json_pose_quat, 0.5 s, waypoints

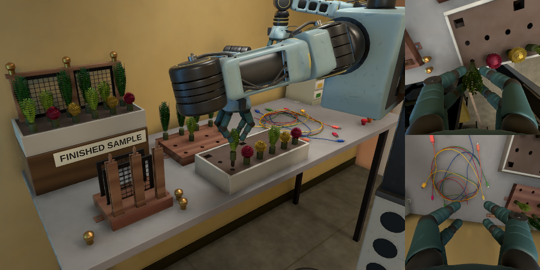R 483 -289 302, 0 0 -100, 0 100 0, 39, tips 19 -28 131, 19 27 131, -19 27 131, -19 -27 131. L 315 204 174, 0 0 -100, -42 -91 1, 20, tips 19 19 131, 19 -18 131, -19 -19 130, -19 17 131. Base. Camera -190 871 552, 63 -66 -41, -73 -69 0
{"right": {"position": [0.483, -0.289, 0.302], "rotation": [0.002, 0.000, -1.000, 0.000], "gripper": 0.039, "thumb": [0.019, -0.028, 0.131], "index": [0.019, 0.027, 0.131], "middle": [-0.019, 0.027, 0.131], "ring": [-0.019, -0.027, 0.131]}, "left": {"position": [0.315, 0.204, 0.174], "rotation": [0.002, 0.977, -0.213, 0.000], "gripper": 0.020, "thumb": [0.019, 0.019, 0.131], "index": [0.019, -0.018, 0.131], "middle": [-0.019, -0.019, 0.130], "ring": [-0.019, 0.017, 0.131]}, "base": [0.000, 0.000, 0.000]}

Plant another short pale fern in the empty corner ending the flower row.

{"right": {"position": [0.483, -0.290, 0.302], "rotation": [0.001, 0.000, -1.000, 0.001], "index": [0.019, 0.028, 0.131], "middle": [-0.019, 0.028, 0.131], "ring": [-0.019, -0.028, 0.131]}, "left": {"position": [0.315, 0.203, 0.167], "rotation": [-0.001, 0.977, -0.213, 0.000], "gripper": 0.005, "thumb": [0.019, 0.015, 0.130], "index": [0.019, -0.013, 0.129], "middle": [-0.019, -0.016, 0.129], "ring": [-0.019, 0.013, 0.129]}}
